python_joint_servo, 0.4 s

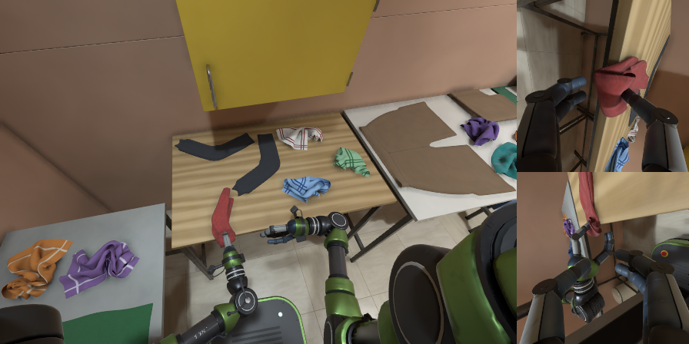R joints 19 -11 89 99 -108 81, 367 -86 843, 5 88 -47, -2 -47 -88, 34, tips 0 -26 145, 12 25 147, -12 25 146. L joints -65 -20 91 -97 -76 -70, 390 63 776, 78 14 -61, 60 11 79, 48, tips 0 33 146, 12 -32 147, -12 -31 147. Torso joints 626. Base. Head -9 54. Camera 103 -11 1622, 57 -9 -81, -15 -99 0
right.servo_j([0.335, -0.196, 1.560, 1.726, -1.887, 1.416])
right.gripper.move(0.034)
right.move_thumb(0.000, -0.026, 0.145)
right.move_index(0.012, 0.025, 0.147)
right.move_middle(-0.012, 0.025, 0.146)
left.servo_j([-1.127, -0.352, 1.594, -1.695, -1.332, -1.223])
left.gripper.move(0.048)
left.move_thumb(0.000, 0.033, 0.146)
left.move_index(0.012, -0.032, 0.147)
left.move_middle(-0.012, -0.031, 0.147)
torso.move(0.626)
base.move(0.000, 0.000, 0.000)
head.move(-0.152, 0.951)

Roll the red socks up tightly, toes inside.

right.move_middle(-0.012, 0.026, 0.146)
left.servo_j([-1.122, -0.350, 1.590, -1.712, -1.333, -1.220])
left.gripper.move(0.039)
left.move_thumb(0.000, 0.027, 0.144)
left.move_index(0.012, -0.027, 0.146)
left.move_middle(-0.012, -0.026, 0.146)
head.move(-0.152, 0.949)
